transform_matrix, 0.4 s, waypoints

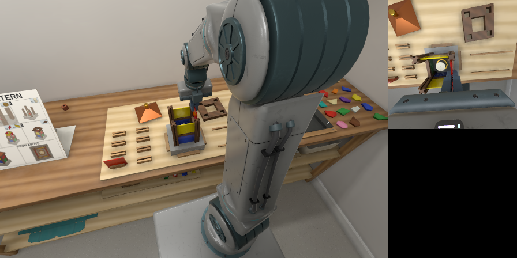R 456 -11 209, 9 -1 -100, -6 -100 1, 3. Camera -5 128 682, 60 -18 -78, -29 -96 0
matrix: 0.994 -0.061 0.094 0.456 -0.060 -0.998 -0.012 -0.011 0.094 0.007 -0.996 0.209; gripper: 0.003

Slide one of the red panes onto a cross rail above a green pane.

matrix: 0.994 -0.061 0.094 0.457 -0.060 -0.998 -0.013 -0.011 0.095 0.007 -0.995 0.170; gripper: 0.000
